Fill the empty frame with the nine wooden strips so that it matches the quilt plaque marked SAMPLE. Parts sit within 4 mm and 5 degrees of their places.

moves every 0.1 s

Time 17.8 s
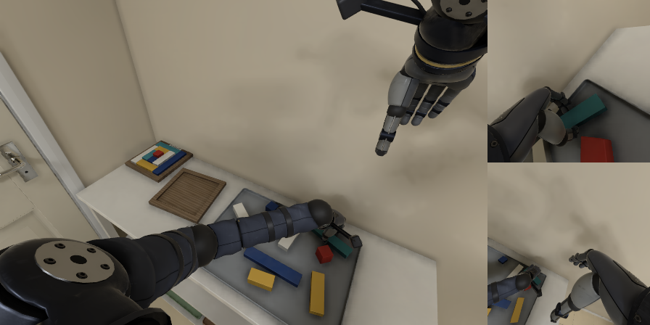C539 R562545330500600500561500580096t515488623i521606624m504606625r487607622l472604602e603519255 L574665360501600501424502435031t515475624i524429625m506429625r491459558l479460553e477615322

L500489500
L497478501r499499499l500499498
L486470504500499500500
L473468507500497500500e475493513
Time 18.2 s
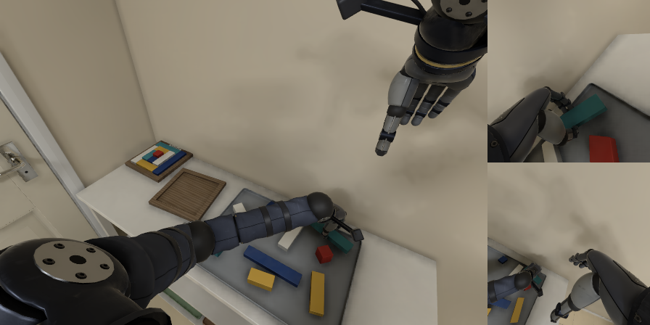C539 R562545330500600500561500580096t515488623i521606624m504606625r487607622l472604602e603519255 L572656361501600502425502434031t515475624i523429625m506429625r490458557l478458551e474614324

L461477510499496500500r500499499
L452488512499496500500
L448496513500495500500
L447499514500495500500
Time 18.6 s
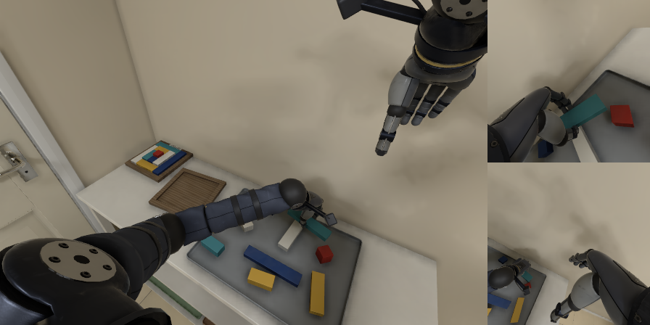C539 R562545330500600500561500580096t515488623i521606624m504606625r487607622l472604602e603519255 L552650365502600502429502429031t515475624i523429625m506429625r490457556l478458551e457612327

L447500514499495501500
L447500514499495501500
L448500514500495500500
L448500513500495500500e455481497
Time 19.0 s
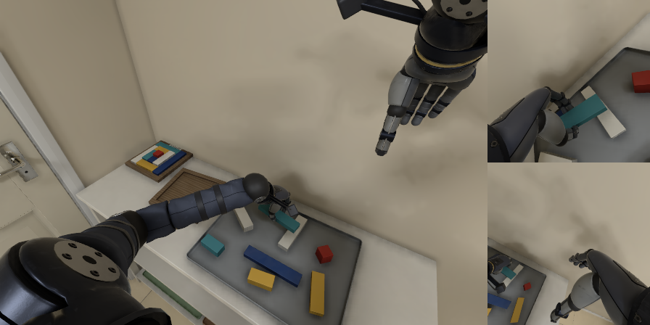C539 R562545330500600500561500580096t515488623i521606624m504606625r487607622l472604602e603519255 L529650372501600501435502424031t515475624i523429625m506429625r490457556l478458551e436608325

L448500513500495500500
L447500514500495500500
L447500514500495500500
L448500514500495501500
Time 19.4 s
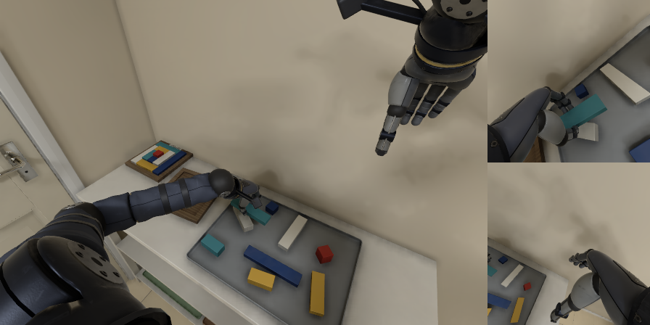C539 R562545330500600500561500580096t515488623i521606624m504606625r487607622l472604602e603519255 L506650378502600502441502419031t515475624i523429625m506429625r490457556l478458551e417597323

L448500514500495501500
L448500514500495500500
L447500513499495500500
L447500513499495500500
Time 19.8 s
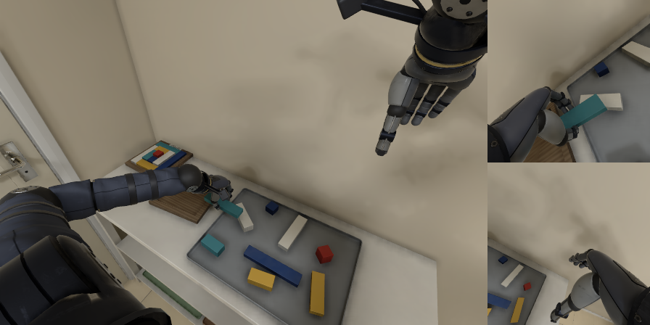C539 R562545330500600500561500580096t515488623i521606624m504606625r487607622l472604602e603519255 L482650384501600501447502415031t515475624i523429625m506429625r490457556l478458551e403581320

L447499514500495500500
L448500514500495501500
L448501514500495501500
L450504513500495500500
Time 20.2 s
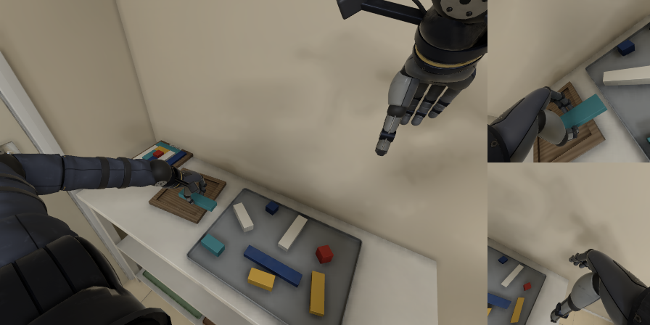C539 R562545330500600500561500580096t515488623i521606624m504606625r487607622l472604602e603519255 L459650390501600501454502411031t515475624i523429625m506429625r490457556l478458551e399559321

L457513511500496500500
L467520508500497500500
L481521504500498501500
L493517502500499501500
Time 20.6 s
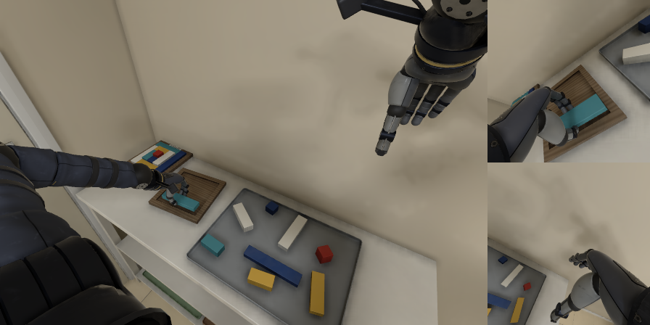C539 R562545330500600500561500580096t515488623i521606624m504606625r487607622l472604602e603519255 L445657394501600501458501409031t515475624i523429625m506429625r490457556l478458551e398559321

L500509500
L501503500
hold
hold
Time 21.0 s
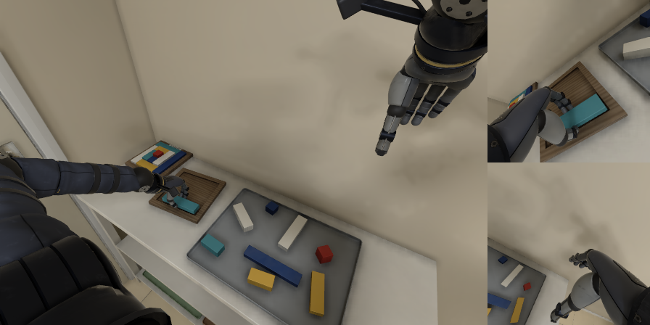C539 R562545330500600500561500580096t515488623i521606624m504606625r487607622l472604602e603519255 L444660394500600501458501409031t515475624i523429625m506429625r490457556l478458551e398563320

hold
L501499501500499499500
L502500501
L502502501
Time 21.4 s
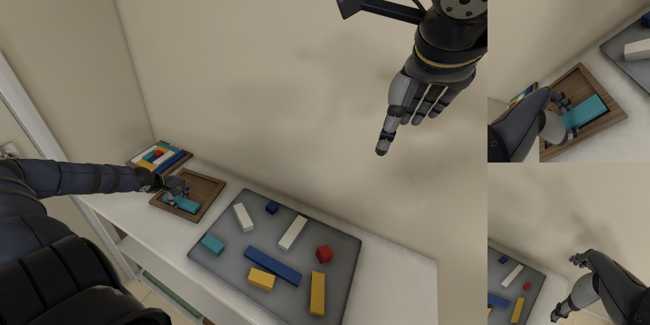C539 R562545330500600500561500580096t515488623i521606624m504606625r487607622l472604602e603519255 L445660395501600501459502409031t515475624i523429625m506429625r490457556l478458551e398564320

L501504500
L500505499
L499504500
L500502500
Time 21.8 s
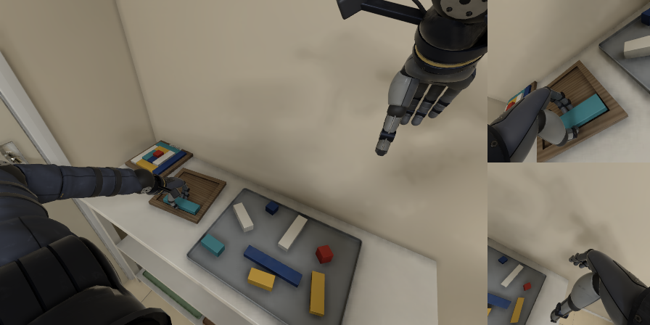C539 R562545330500600500561500580096t515488623i521606624m504606625r487607622l472604602e603519255 L445662395501600501459502409031t515475624i523429625m506429625r490457556l478458551e398566319

hold
hold
L500500500
hold
hold
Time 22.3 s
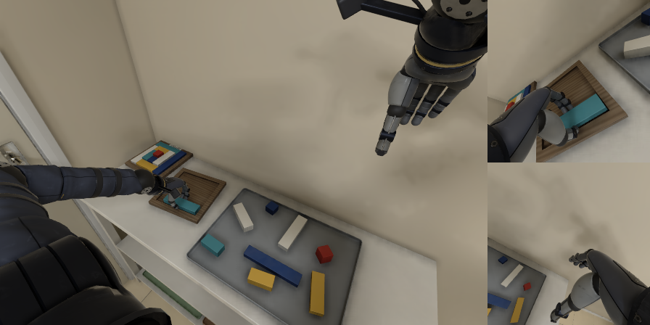C539 R562545330500600500561500580096t515488623i521606624m504606625r487607622l472604602e603519255 L445662395501600501459502409031t515475624i523429625m506429625r490457556l478458551e398567319

L500499498
L500500496t501492498i500503499m500503499
Lt500497500i500501500m500501500
L501501498t500501500i500499500m500499500
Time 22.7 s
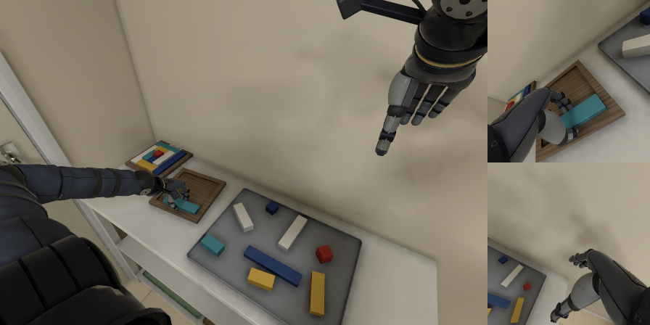C539 R562545330500600500561500580096t515488623i521606624m504606625r487607622l472604602e603519255 L445662394501600501459502409032t515475624i524429625m506428625r490457556l478458551e398566319

L501500499t500502500i500498500m500498500
Lt500503500i500497500m500497500
Lt500503500
Lt500503500m500499500r500501502l500501501
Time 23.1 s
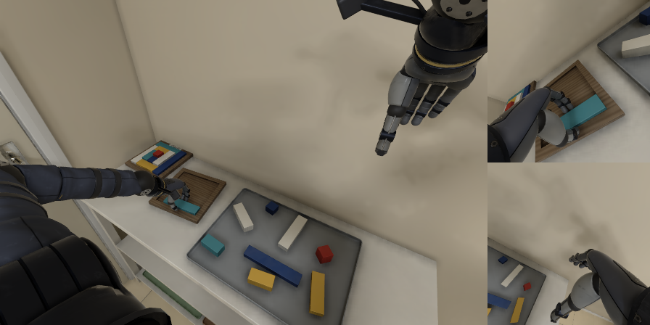C539 R562545330500600500561500580096t515488623i521606624m504606625r487607622l472604602e603519255 L445663393501600501459502409038t515478624i524426625m506425625r490457556l478458551e398566319

L500498500t500505500i500497500m500498500r500503503l501502505
L500489500500499500500m500497500r500502506l500501504
L503479499500500500500r500501504l501502504
L514476496500505500500t500502500i500499500r500500503l500501504
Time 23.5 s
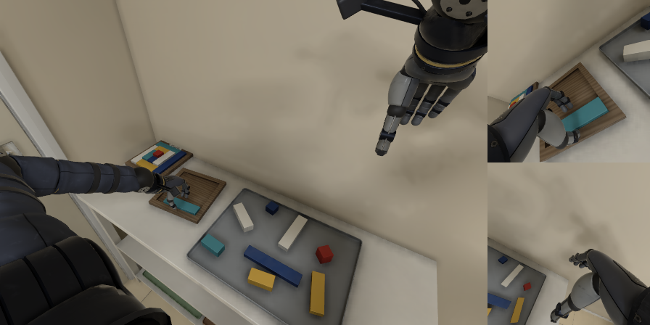C539 R562545330500600500561500580096t515488623i521606624m504606625r487607622l472604602e603519255 L446658393501600501459502409045t515483624i524423625m506423625r490460561l478460555e398560321

L525477492500511500500r500500502l501501504
L531484491500515500500r500500502
L534492490500517500500r500500502
L534498489500518500500r500500502
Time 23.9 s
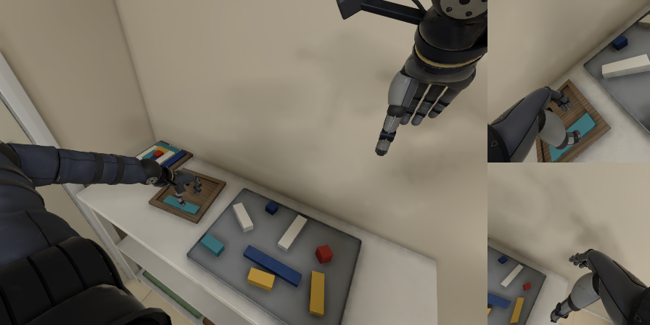C539 R562545330500600500561500580096t515488623i521606624m504606625r487607622l472604602e603519255 L458651390501600501441502419047t515484624i524423625m506422625r490460564l479461559e398558321

L535499490500519500500r500500502
L537500490500519500500
L537500490500519500500
L536500490500519500500
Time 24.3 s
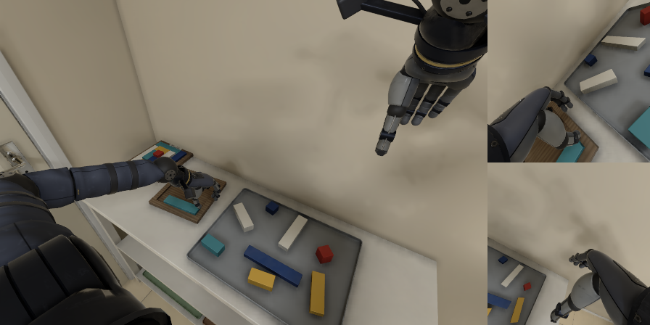C539 R562545330500600500561500580096t515488623i521606624m504606625r487607622l472604602e603519255 L474651385501600501421501439047t515484624i524423625m506422625r490460566l479461559e400575319

L536500490500519500500
L536499490500519499500
L535499490500519499500
L535500490500518500500
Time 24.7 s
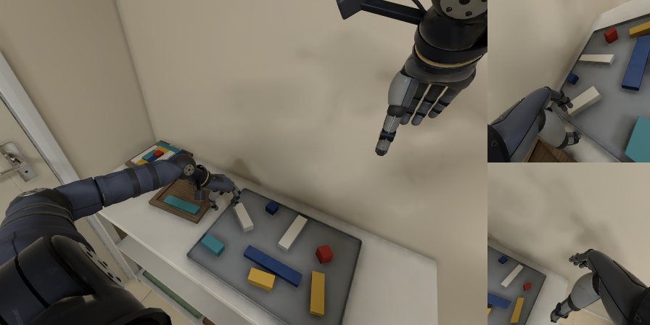C539 R562545330500600500561500580096t515488623i521606624m504606625r487607622l472604602e603519255 L490651381502600500407502464047t515484624i524423625m506422625r490460566l479461559e409587322

L536500490500518500500
L536500490500518500500
L536499490500518500500
L536499490500519500500
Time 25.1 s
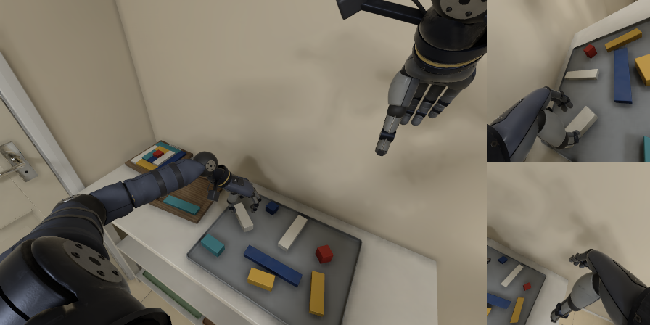C539 R562545330500600500561500580096t515488623i521606624m504606625r487607622l472604602e603519255 L506651376501600500400501492047t515484624i524423625m506422625r490460566l479461559e421596326

L535500490500519500500
L535500490500518500500
L536500490500518499500
L536500490500518499500
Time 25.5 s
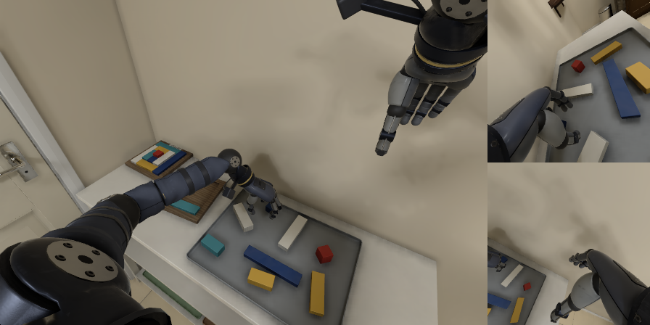C539 R562545330500600500561500580096t515488623i521606624m504606625r487607622l472604602e603519255 L522651372502600499402502520047t515484624i524423625m506422625r490460566l479461559e436601331

L535500490500518500500
L535501490500519500500
L535503490500519500500
L534508490500518500500
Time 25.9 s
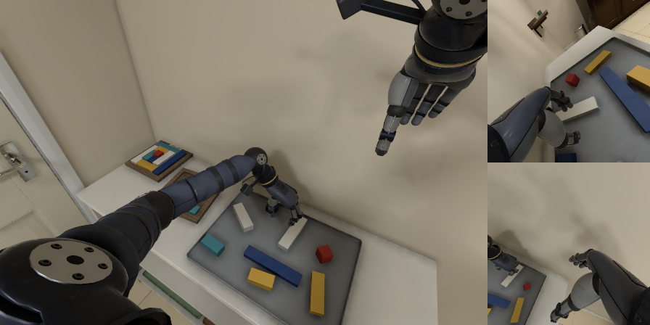C539 R562545330500600500561500580096t515488623i521606624m504606625r487607622l472604602e603519255 L537652367502600499412502548047t515484624i524423625m506422625r490460566l479461559e455602335

L530513491501516500500
L519516495501510500500
L507515498500504500500
L501509499
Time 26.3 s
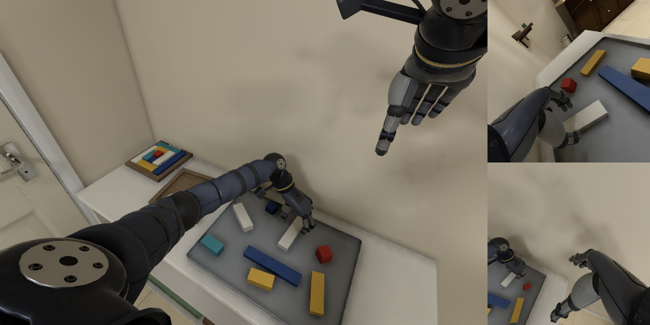C539 R562545330500600500561500580096t515488623i521606624m504606625r487607622l472604602e602519255 L546658365501600499421502561047t515484624i524423625m506422625r490460566l479461559e467602335

hold
hold
hold
L500506501
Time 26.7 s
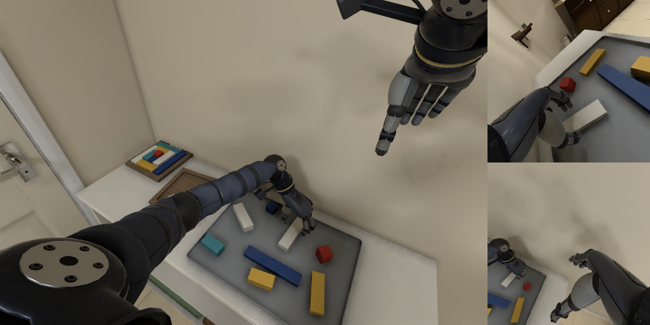C539 R562545330500600500561500580096t515488623i521606624m504606625r487607622l472604602e603519255 L546659365501600499421502561047t515484624i524423625m506422625r490460566l479461559e468603335

L500512501
L500513500
L500511500t500496500i500504500m500504500
L500507500t500488500i500512500m500512500
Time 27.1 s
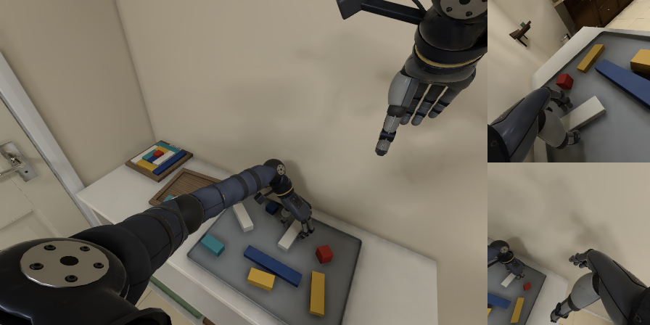C539 R562545330500600500561500580096t515488623i521606624m504606625r487607622l472604602e603519255 L546664365501600499421502561045t515483624i524423625m506423625r490460566l479461559e470604334

L500503500t500488500i500512500m500512500
Lt500499500i500501500m500501500
Lt501496499i500500499m500500499r500499499
L499501500t501491498i499502499m500502498r500500497l500500498
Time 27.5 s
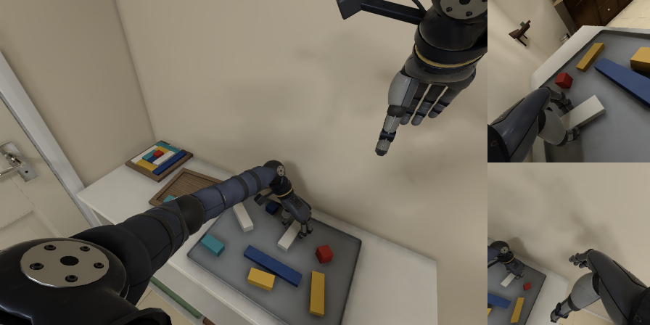C539 R562545330500600500561500580096t515488623i521606624m504606625r487607622l472604602e603519255 L546665365501600499421502561033t515477624i524429625m506429625r490460565l479461559e470604334

Lt501490498i499504499m500504498l501500497
Lt501489498i499506499m500506499r500500497
Lm500506499r500500497l501499497
Lr500500497
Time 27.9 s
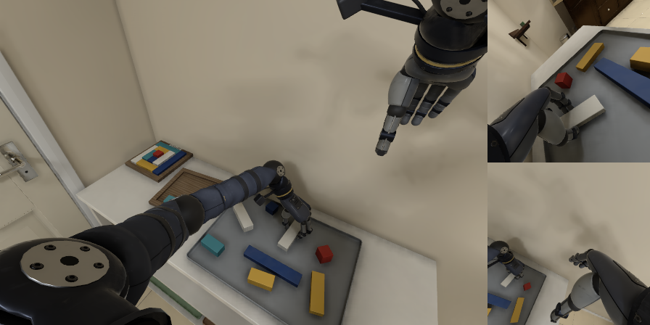C539 R562545330500600500561500580096t515488623i521606624m504606625r487607622l472604602e603519255 L546665365501600499421502561031t515476624i523430625m506430625r490460561l480461555e470604334

Lr500500497l500500498
L500498500r500500497l500500498
L500490500
L499480500500499500500
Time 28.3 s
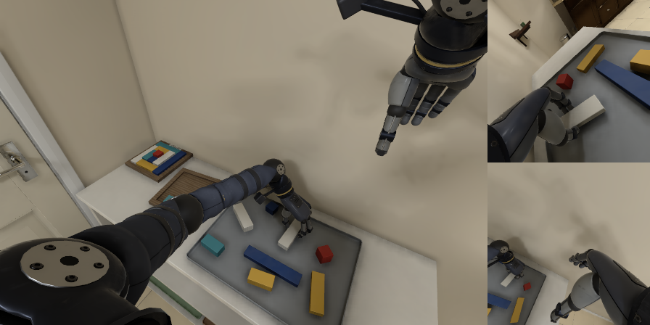C539 R562545330500600500561500580096t515488623i521606624m504606625r487607622l472604602e603519255 L546662365501600499421502561031t515476624i523430625m506430625r491460558l479460553e469604334

L495474502500495500500r499499498l500499499
L491475504500490500500
L488482506500485500500e473497502
L488488507500482500500r500498499l500499499e472498500
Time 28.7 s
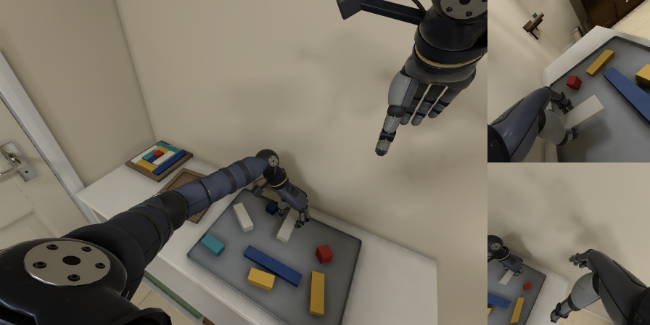C539 R562545330500600500561500580096t515488623i521606624m504606625r487607622l472604602e603519255 L542653367501600499411501546031t515476624i523430625m506430625r490459557l479459552e460602335

L487492508500482500500
L486494508500482500500
L485496508500481500500
L485497508500481499500
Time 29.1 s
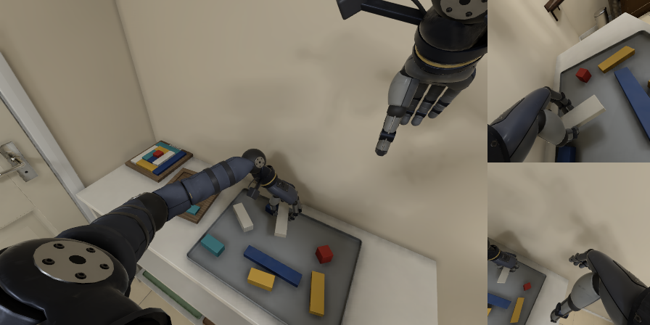C539 R562545330500600500561500580096t515488623i521606624m504606625r487607622l472604602e603519255 L535650371501600500402501519031t515476624i523430625m506430625r490458556l478459551e449602334

L485498508500482499500
L485498508500482500500
L485499508500482500500
L485500508500482500500
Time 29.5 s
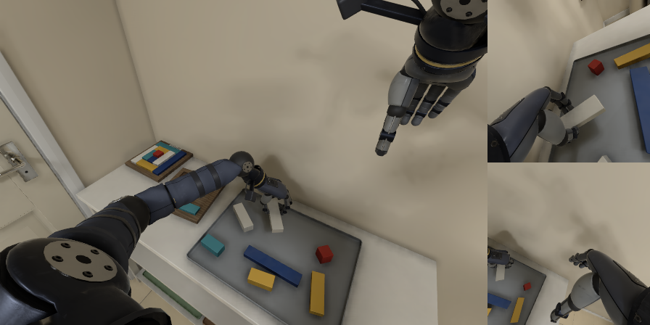C539 R562545330500600500561500580096t515488623i521606624m504606625r487607622l472604602e603519255 L529650375502600500400502491031t515476624i523430625m506430625r490458556l478459551e439602331

L485500508500482500500
L485500507500482500500
L485500508500482501500
L485500508500482501500
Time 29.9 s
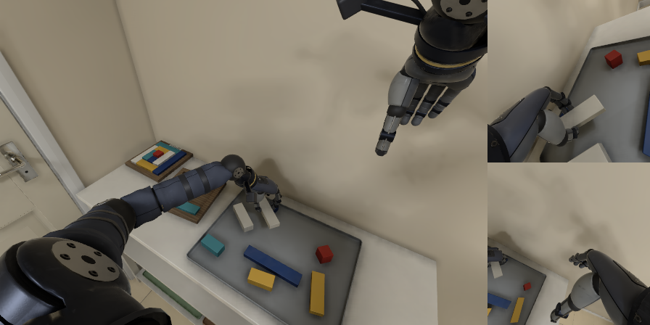C539 R562545330500600500561500580096t515488623i521606624m504606625r487607622l472604602e603519255 L522650378501600500407502464031t515476624i523430625m506430625r490458556l478459551e432602329

L485500508500481500500
L485500508500481500500
L485499508500482500500
L485499508500482500500
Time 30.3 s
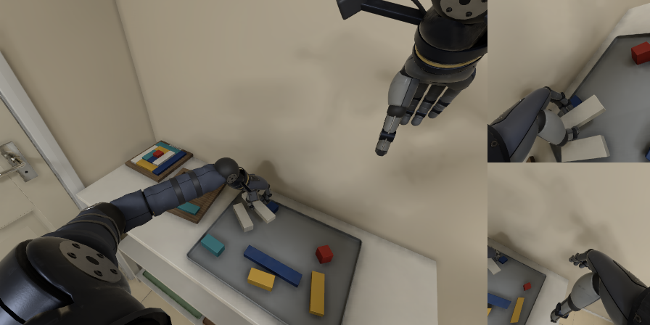C539 R562545330500600500561500580096t515488623i521606624m504606625r487607622l472604602e603519255 L515650382502600501421502439031t515476624i523430625m506430625r490458556l478459551e427602326

L485500508501482500500
L485500508501482501500
L485500508500481501500
L486500508500481500500
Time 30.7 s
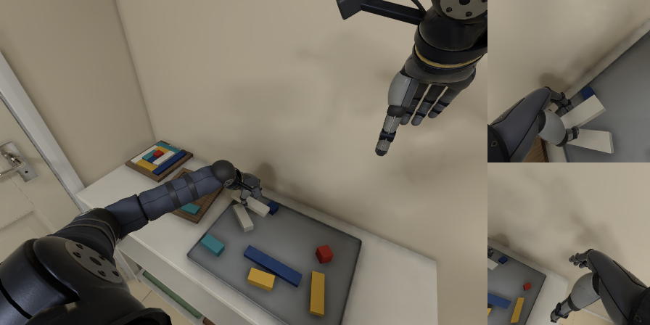C539 R562545330500600500561500580096t515488623i521606624m504606625r487607622l472604602e603519255 L509650386501600502441502419031t515476624i523430625m506430625r490458556l478459551e425603323

L486500507500482500500
L485499508500482500500
L485500508500482500500
L485500508500482501500
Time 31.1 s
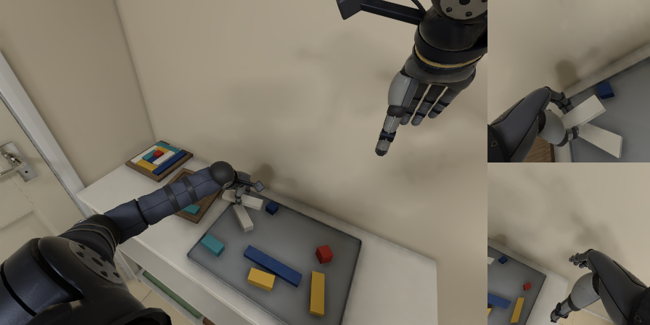C539 R562545330500600500561500580096t515488623i521606624m504606625r487607622l472604602e603519255 L502650389501600502466502406031t515476624i523430625m506430625r490458556l478459551e425606321

L485500508500482501500
L486500508500481500500
L485500508500481500500
L485499508500482501500
